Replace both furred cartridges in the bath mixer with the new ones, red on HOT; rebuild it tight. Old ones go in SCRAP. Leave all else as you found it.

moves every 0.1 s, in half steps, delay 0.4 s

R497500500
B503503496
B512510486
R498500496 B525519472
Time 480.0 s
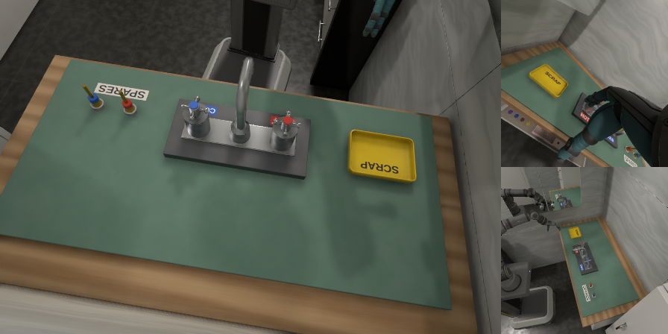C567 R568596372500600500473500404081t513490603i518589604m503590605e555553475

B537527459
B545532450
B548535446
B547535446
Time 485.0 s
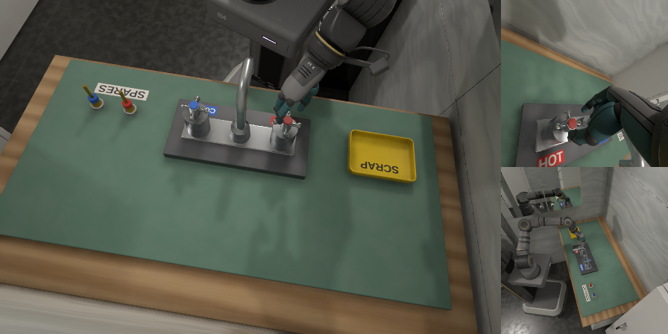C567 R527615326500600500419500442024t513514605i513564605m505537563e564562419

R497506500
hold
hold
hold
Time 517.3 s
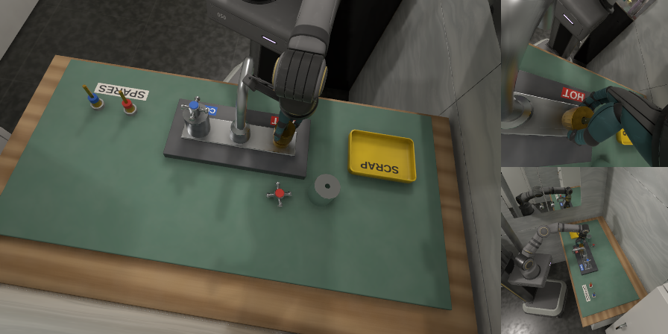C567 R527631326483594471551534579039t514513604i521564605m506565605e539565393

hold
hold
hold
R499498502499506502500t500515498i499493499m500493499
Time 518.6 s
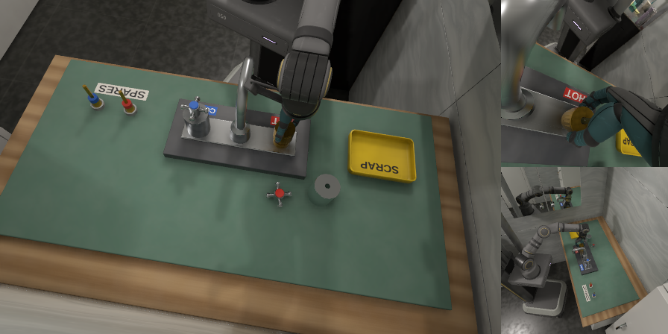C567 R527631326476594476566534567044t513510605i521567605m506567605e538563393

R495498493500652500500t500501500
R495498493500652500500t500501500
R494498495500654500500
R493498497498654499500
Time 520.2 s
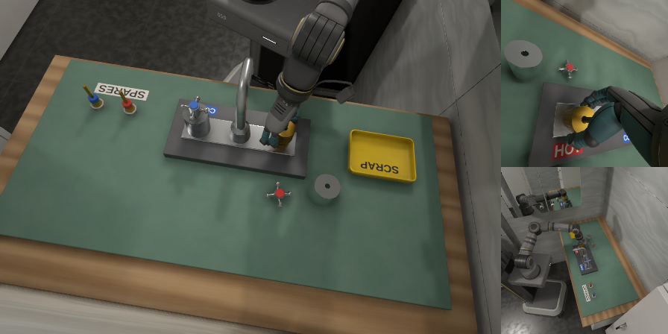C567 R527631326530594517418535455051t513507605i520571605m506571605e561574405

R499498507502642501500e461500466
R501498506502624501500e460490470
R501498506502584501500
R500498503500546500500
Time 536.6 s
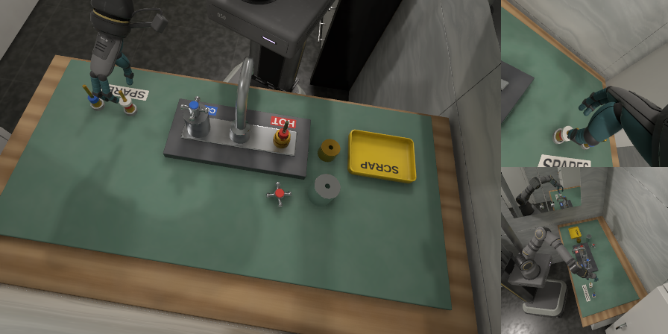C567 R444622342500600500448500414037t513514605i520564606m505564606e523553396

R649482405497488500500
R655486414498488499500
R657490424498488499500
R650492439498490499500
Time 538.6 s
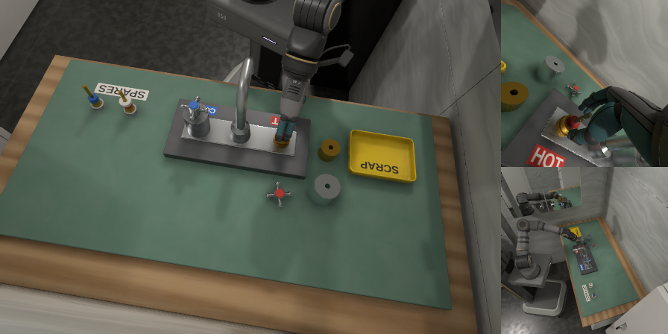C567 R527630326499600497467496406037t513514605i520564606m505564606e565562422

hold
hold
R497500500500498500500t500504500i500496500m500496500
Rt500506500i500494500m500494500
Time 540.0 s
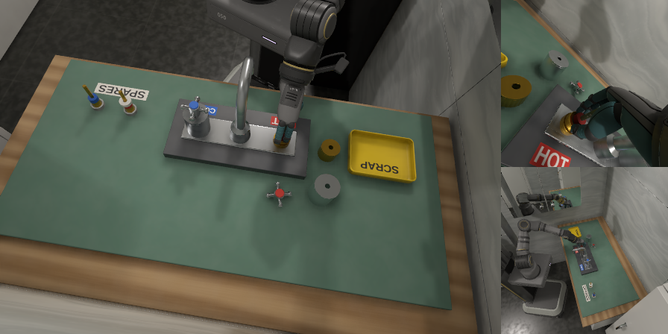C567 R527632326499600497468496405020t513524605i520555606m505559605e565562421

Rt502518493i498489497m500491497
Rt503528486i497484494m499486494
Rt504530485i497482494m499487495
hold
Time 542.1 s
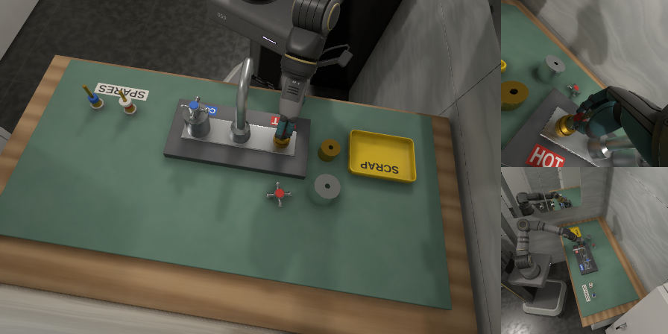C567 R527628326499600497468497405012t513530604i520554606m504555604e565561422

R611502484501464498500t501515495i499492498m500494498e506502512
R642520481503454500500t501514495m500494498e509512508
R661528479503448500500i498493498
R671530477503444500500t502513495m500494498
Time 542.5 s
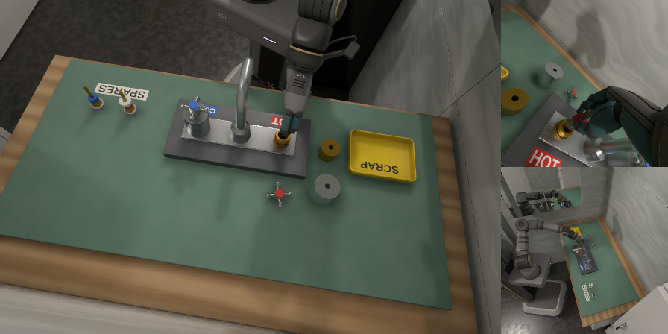C567 R531621326499600497471497404013t513529604i520554605m505555604e565560425

R674530476501444498500
R671530477501444498500
R661530479501448498500
R632524484501458498500t502512496i499493498
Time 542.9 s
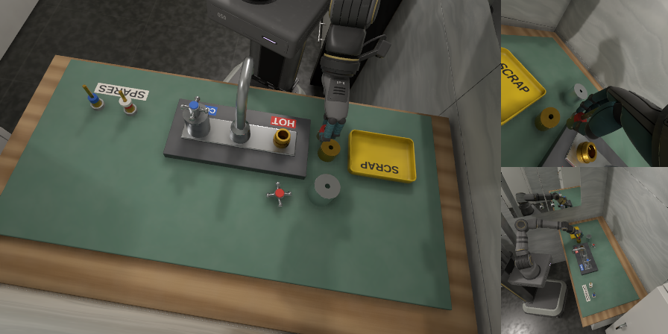C567 R557625322500600498500498400013t512529604i520554605m505556604e566562425

R597518489501468498500
R555510493501480498500m500495498
hold
R507500498
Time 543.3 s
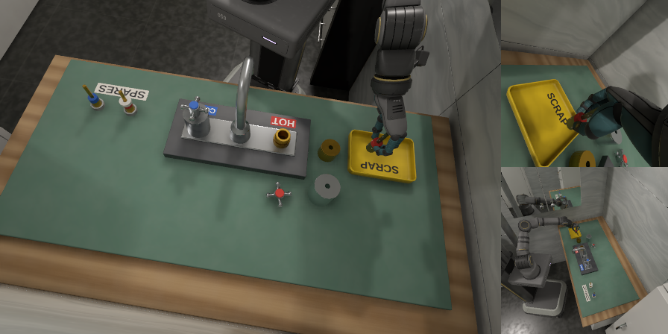C567 R584630319500600499529500404013t513529604i520554605m505555604e567568420

hold
hold
hold
R497512500
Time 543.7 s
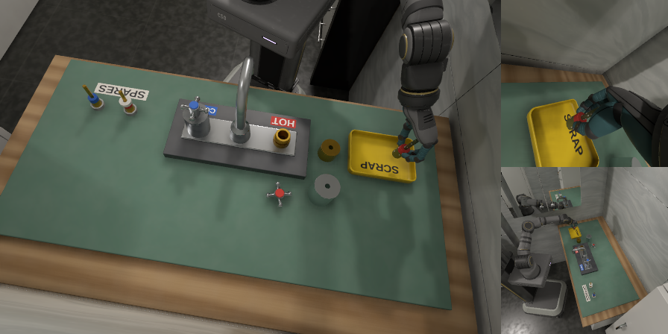C567 R591631318500600500537500407013t513529604i520554605m505555604e567570417

R497526500
R497536500
R498538499
R498530499
R497524500
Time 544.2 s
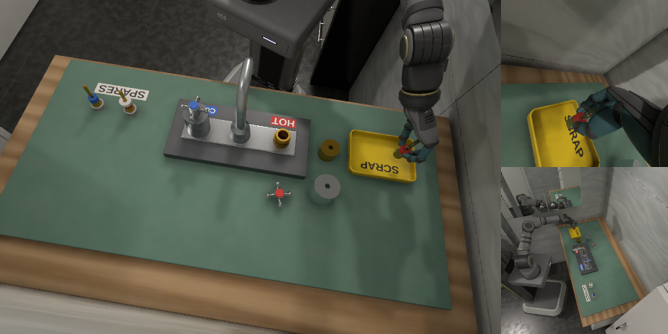C567 R591632318500600500538500407013t513529604i520554605m505555604e567570417

R499514502
hold
hold
hold
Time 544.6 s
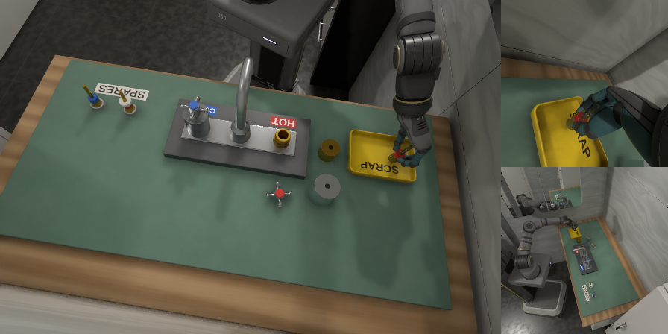C567 R591638318500600500538500407013t513529604i520554605m505555604e568572416

Rt500506498i499497499m500497499
Rt499500500i500499500m500500501
Rt500499500i500501500m500501500
R497496500t500499500i500502500m500502500
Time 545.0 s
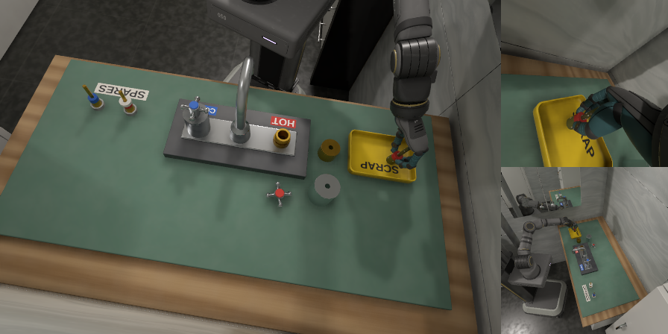C567 R592639318500600500538500407013t513529604i520554605m505555604e568572416

R497480500t501499500i500503500m500502500
R497460500t500498500i500503500m500503500
R497430500t500489500i500508500m500509500
R493412499500502500500m500508500
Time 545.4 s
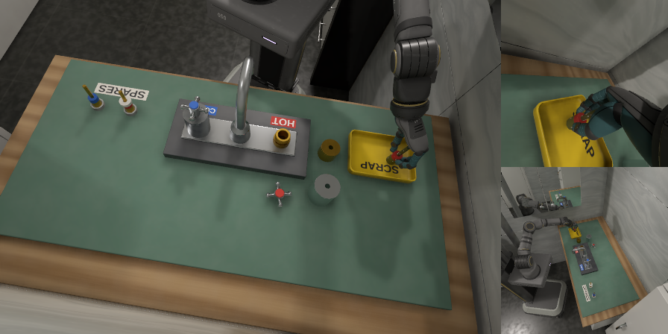C567 R592639318500600500538500407017t513526604i520556606m505557604e568572416

R472408493500504500500m500504501
R446422487500508500500t500496500m500500501
R407446478500516500500
R372470470500522500500
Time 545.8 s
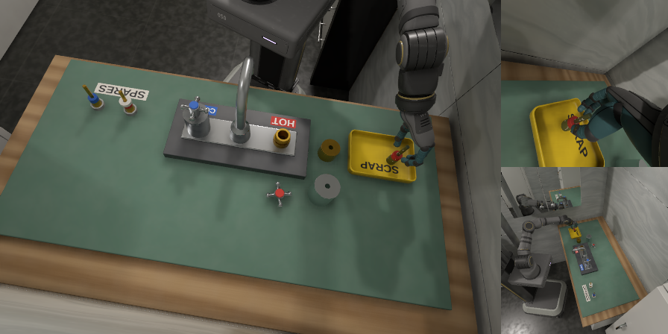C567 R591630318500600500537500407032t513519604i520563606m505564605e567569417

R346484465500526500500
R333488465498528499500e471484469
R326490467498528499500
R325490471498528499500
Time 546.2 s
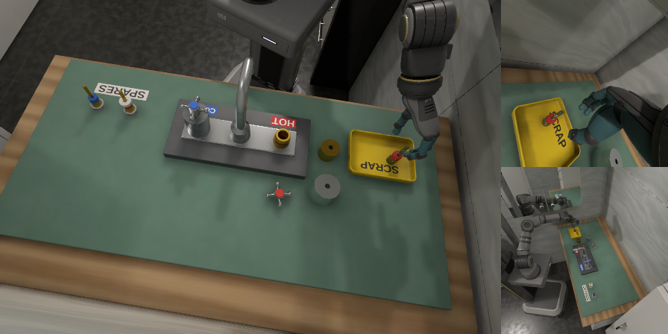C567 R579620315500600500531500405037t513515604i520564606m505564605e564564417

R323490477499528502500
R323490483499530502500
R323490490499530502500
R324490498500530500500
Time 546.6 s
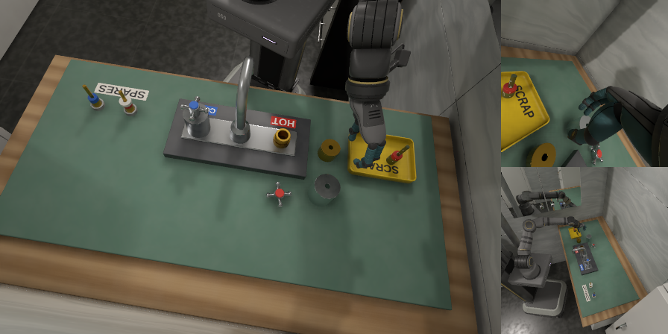C567 R552618309501600499515499401037t513515604i520564606m505564605e558561411

R323492508500528500500
R326492518500528500500
R327492529499528502500
R328494540499528502500
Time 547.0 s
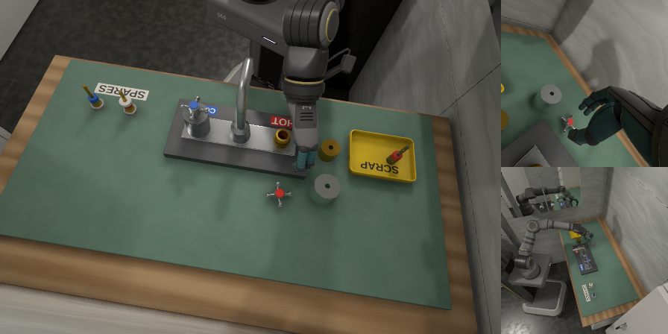C567 R523617307500600498499498400037t513515604i520564606m505564605e551559405

R332498554499528502500
R336502568499530502500e453488485
R343508581500530500500e456488487
R350516589500530500500e455488489
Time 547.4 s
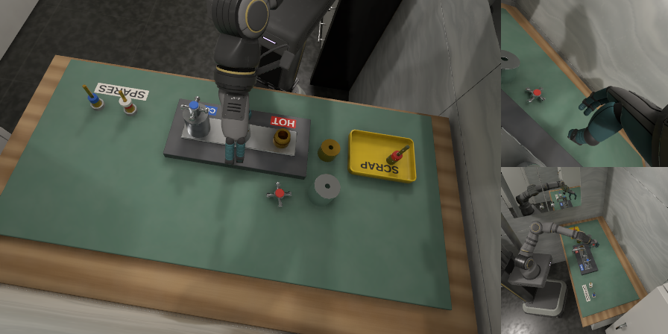C567 R495616310500600498483498401037t513515604i520564606m505564605e542557400

R356524597500528500500e451488491
R361530601499528502500e448490491
R369534604499526502500e446492490
R380532600499526502500
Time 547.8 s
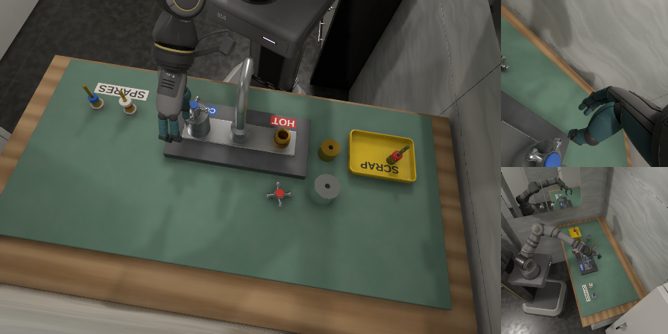C567 R469617322500600498467498406037t513515604i520564606m505564605e534555398

R402528585500522500500
R428520563500516500500
R457512537
hold
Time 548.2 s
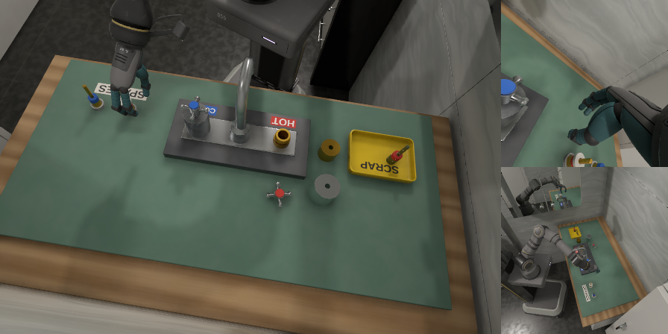C567 R447622339499600497453497412037t513515604i520564606m505564605e525553396

hold
R499500502
hold
hold
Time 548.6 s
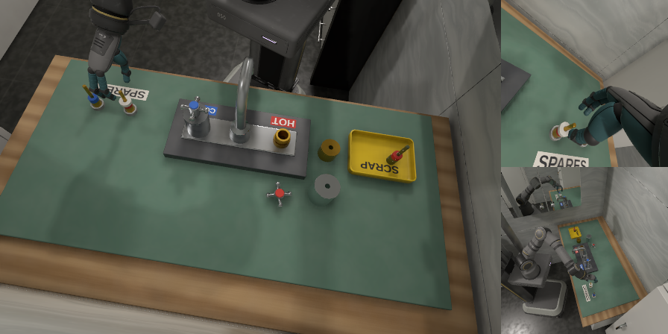C567 R438625347499600497447497415037t513515604i520564606m505564605e520553395

R500516500
R500534500
R499554502
R497564500
R499564502
R500558500
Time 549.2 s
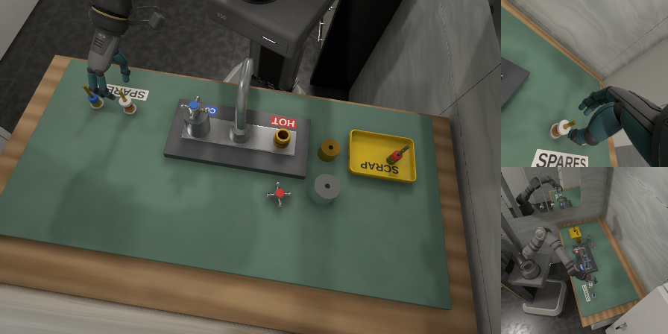C567 R438627347499600497447497415037t513515604i520564606m505564605e520554395

R499544502
R499530502
R499516502
hold
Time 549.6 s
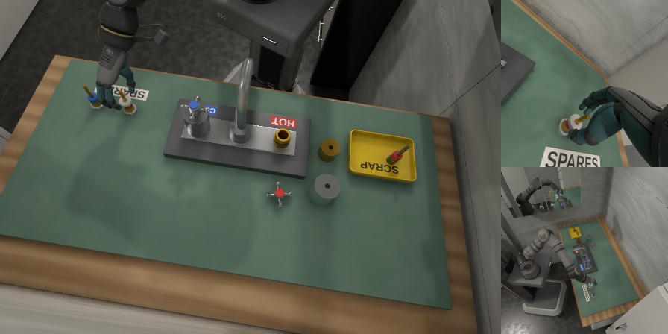C567 R438637347499600497447497415037t513515604i520564606m505564605e518557392

hold
hold
Rt500503500i500497500m500497500
R498500499t500505500i500494500m500495500
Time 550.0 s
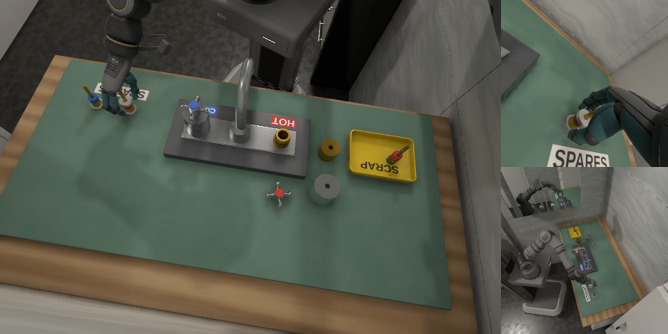C567 R438641347498600497447497415037t513515604i520564606m505564605e517559391

Rt500505500m500495500
Rt500505500i500494500m500495500
Rt500504500i500494500m500495500
Rt500504500i500494500m500495500
Rt500504500i500494500m500494500
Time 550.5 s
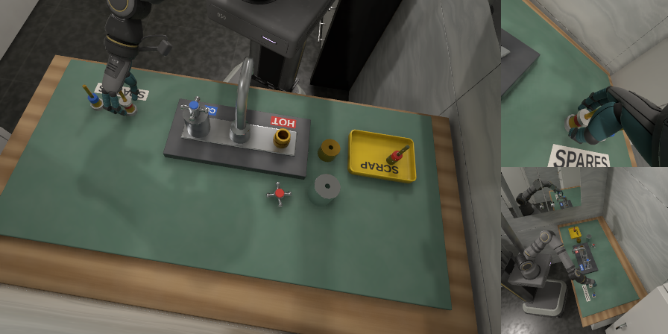C567 R438641347498600497447497415028t513519604i520560606m505560605e517559390

Rt500504500i500494500m500494500
Rt500502500i500493500m500494500
Rt500504499i499497499m500498499
Rt501511497i498495498m500496497
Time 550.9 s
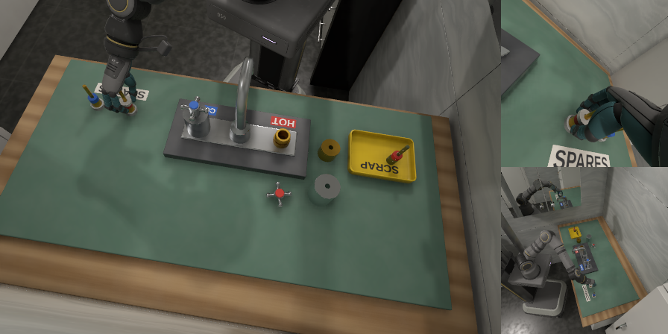C567 R438641347498600497447497415018t513523605i520553606m505554606e517559390

R499498502t502518494i498493496m500493496
R500480500t502518494i498492497
R503458497t502518494i498491497m500491497
R516438487t501517494
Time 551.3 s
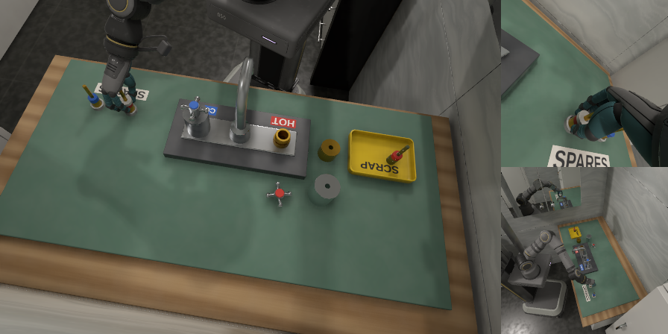C567 R438641347498600497447497415015t513524605i520550606m505552606e517559390

R533426472500498500500
R565426445500494500500m499491496
R594428422500492500500
R617432407500490500500
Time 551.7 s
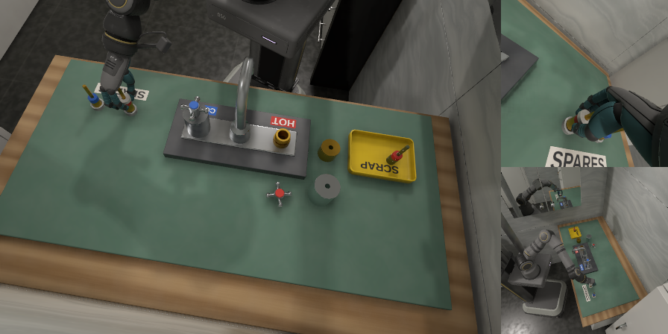C567 R439635346499600497447497415013t513525604i520550606m505552606e518557392

R629436401500490500500
R638442401500490500500
R644452403500490500500
R651466409500490500500e571532511
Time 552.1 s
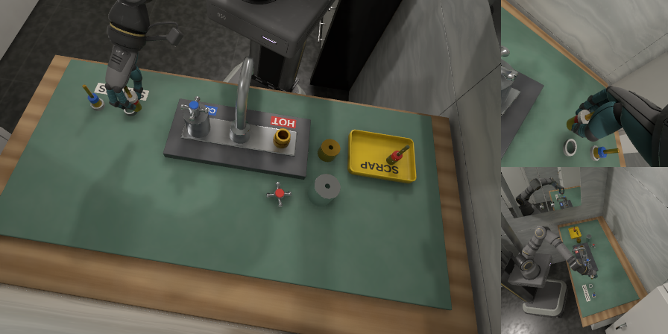C567 R452624336498600497450497413013t513525604i520551606m505552606e528554396

R655480417500488500500e568538512
R659494431498488499500
R659506447498488499500
R656516483498490499500
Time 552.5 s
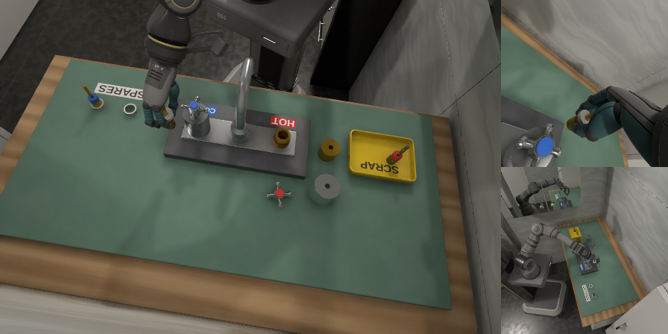C567 R475616320498600497455497411013t513525604i520551606m504552606e540557399

R650524522500490500500
R638534561500490500500
R622540584500490500500e571496599
R594540581500492500500e555496588
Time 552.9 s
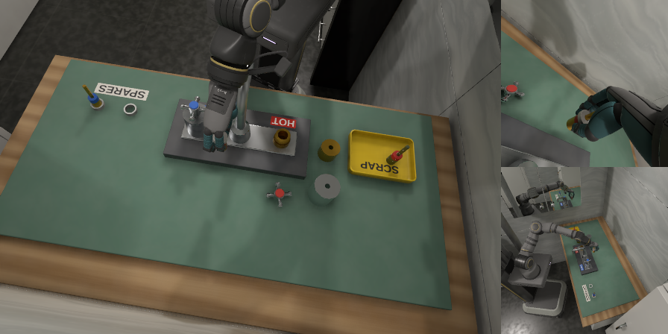C567 R501616310498600497461497408013t513525604i520551606m504552606e551562403

R563534565501494498500e538500567
R534524538e520500539
R513512519
hold
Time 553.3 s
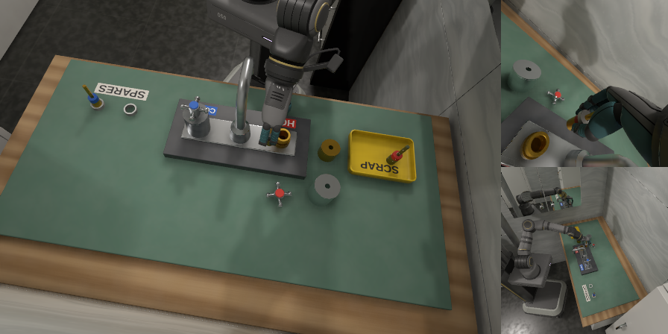C567 R522622321498600496466496406013t513525604i520551606m504552606e563562417

R499500502
hold
hold
R498502499
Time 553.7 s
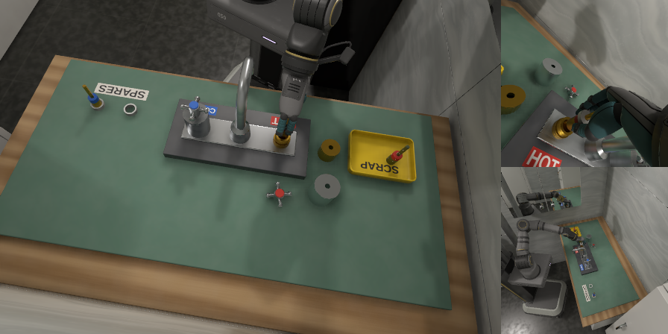C567 R527625326499600497468497405013t513525604i520551606m504552606e565562422

R498506496
R498514496
R497520497
R497524500
R499526502
R499526502t500516495
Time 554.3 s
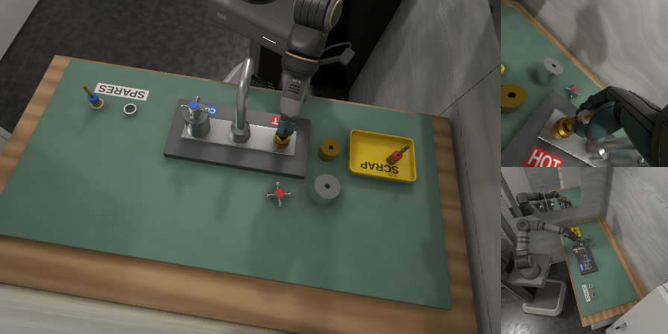C567 R527626325499600497468497405013t513525604i520551606m504552606e565562422

R497526500
R497520500500500500500
hold
hold
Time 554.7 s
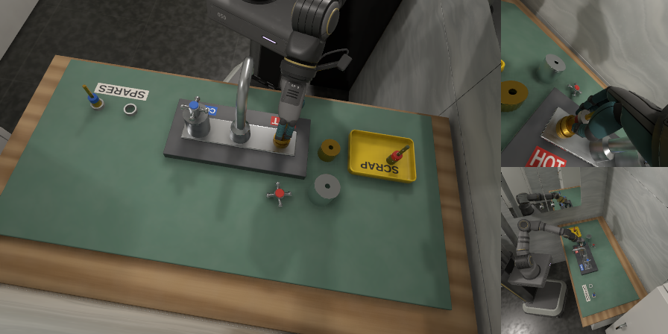C567 R527630325499600497468497405013t513525604i520550606m504551605e565563421

hold
Rt501513496i499493497m500493497
R497504500500498500500t500504499i500498499m500498499
Rt500499500i500501500m500501500
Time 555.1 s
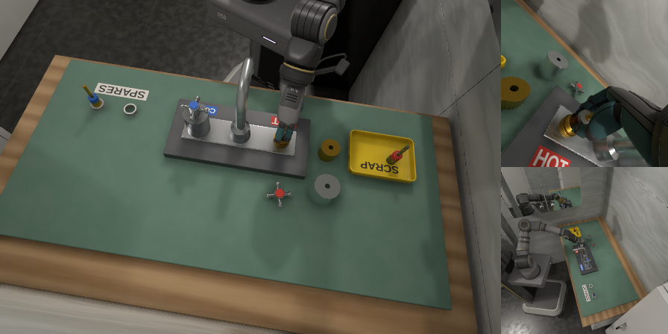C567 R527632325499600497468496405013t512525604i520550606m504551605e565563420

R497500500t500499500i500501500m500501500
R497486500t500498500i500502500m500502500
R497470500500502500500t500498500i500503500m500503500
R497458500t500495500i500508500m500507500
R497456503t500493500i500510500m500508500
R497468503t501494500m501506500
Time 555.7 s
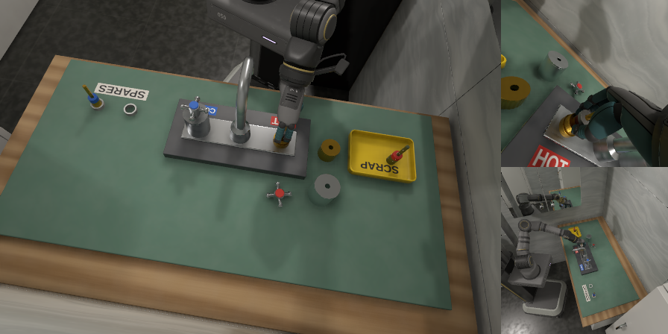C567 R527632325499600496468496405016t512523604i520551605m504553605e565563420

Rt501497500i500504500
Rt501500500i500501500
R498498499t500501500
hold
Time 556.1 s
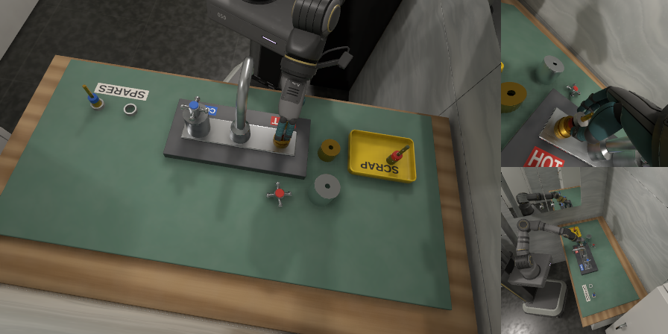C567 R527626326499600496467496406030t512517604i520560605m504560605e565562422

hold
Rt500505500i500495500m500495500
Rt500510500
Rt500507500i500494500m500495500
Ri500494500m500495500
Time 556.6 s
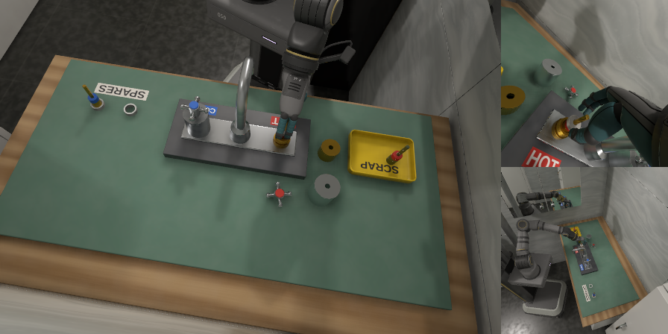C567 R527625326499600496467496406033t513517604i520562605m505562605e565562423

Rt500503500i500495500m500495500
Rt500503499i499498499m500498499
Rt500501500i500498500m500498500
Rt500501500i500498500m500498500
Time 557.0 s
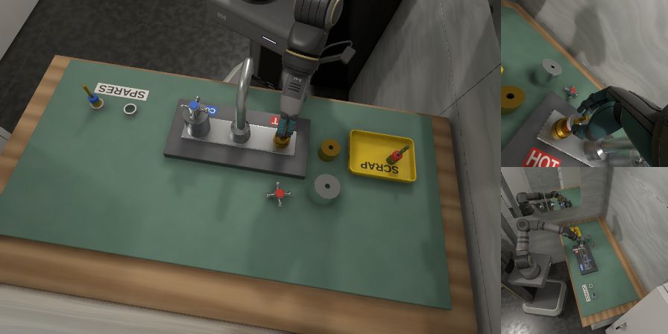C567 R527625326499600496467496406019t513524604i520555606m505556605e565562422

Rt501507498i499495499m500495499
Rt500501500i500499500m500499500
R497502500i500501500m500501500
R497506500
R497512500
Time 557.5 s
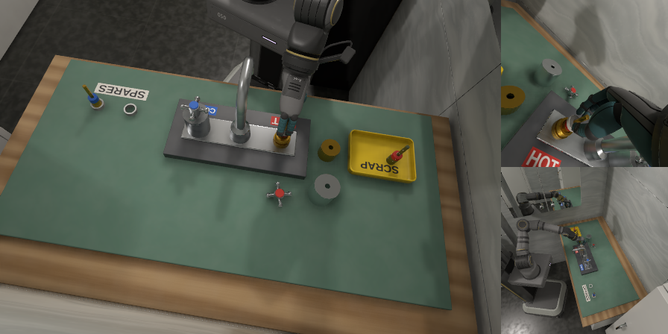C567 R527625326499600496467496406012t513527604i520552605m505552605e565562422

R497518500
R497518500
R497518500
R498516499t500499501
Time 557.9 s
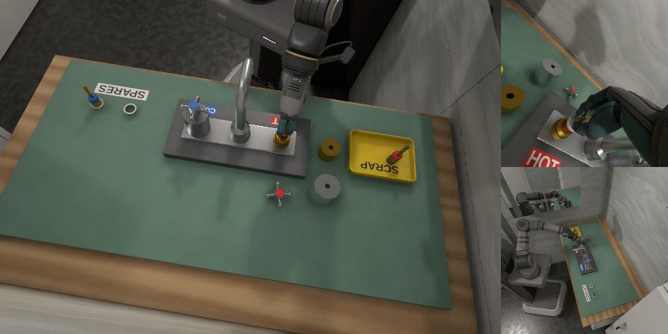C567 R527625326499600496467496406011t513528604i520551605m505552605e565562422

Rm500501501
R498506499
R497500500
R497496500
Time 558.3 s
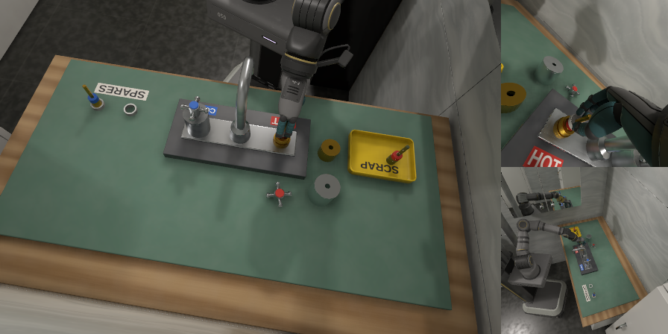C567 R527627326499600496467496406011t513527604i520552605m505551604e565562422

hold
Rm500501501
Rt500499500
hold
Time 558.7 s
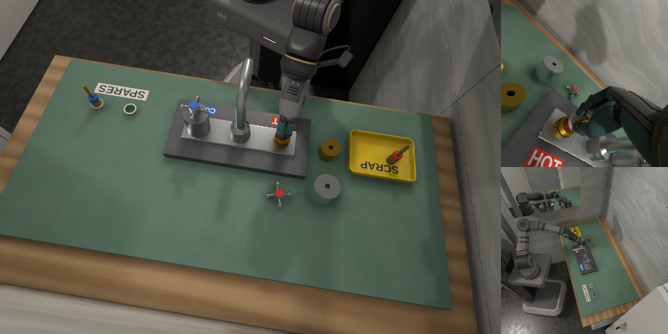C567 R527627326499600496467496406011t513527605i520552605m505551605e565562422

Rm500500499
R498498499t500498499i500502500m500502499
R498496499t500493499i500508500m500507499
R498492499t500487500i500513500m500513500
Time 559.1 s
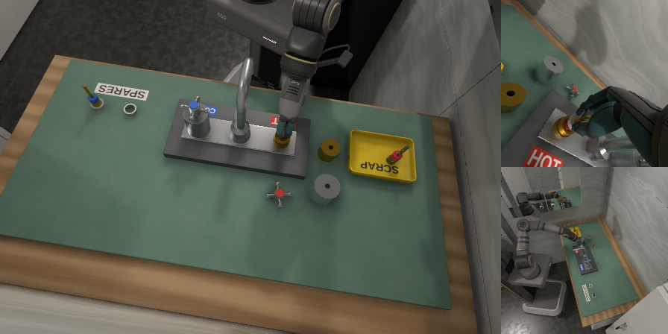C567 R527627326499600496467496406013t513526605i520552605m505552606e565562422

R497482500t500484500i500517500m500516500
R499472502t500487500m500512500
R499458502m500507500
R497450500e501496508
R498452499e501498506
